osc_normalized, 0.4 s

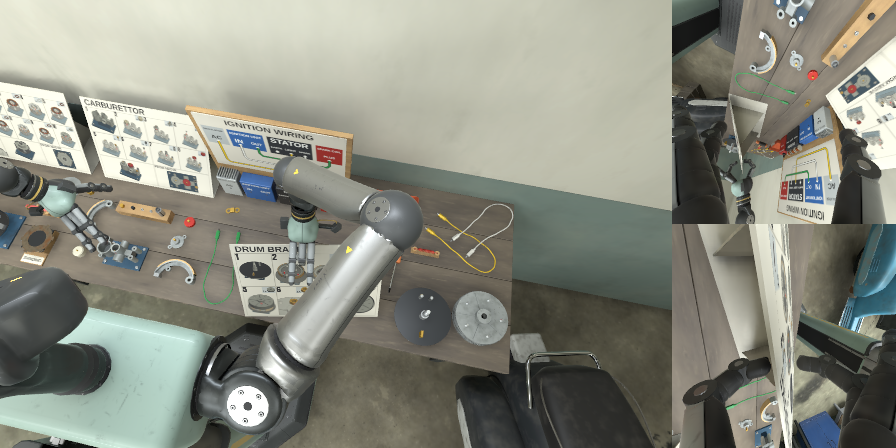R 400 -209 237, -41 -2 -91, -90 -17 41, 26, tips 0 -23 129, 23 102 129, 0 21 130, -23 102 129. L 389 319 317, 12 -46 -88, 92 39 -8, 126, tips 0 76 145, 23 -102 130, 0 -74 147, -23 -101 130. Base. Camera 115 -355 1208, 37 7 -93, 19 -98 0

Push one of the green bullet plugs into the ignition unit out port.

[0.000, 0.000, 0.000, 0.000, 0.000, 0.000, 0.58, 0.000, 0.000, 0.000, 0.000, 0.000, 0.000, 0.000, 0.000, 0.000, 0.000, 0.000, 0.000, 0.069, -0.418, -0.160, -0.019, 0.323, 0.438, -1.00, 0.000, 0.000, 0.000, 0.000, 0.000, 0.000, 0.000, 0.000, 0.000, 0.000, 0.000, 0.000, 0.000, 0.000, 0.000]
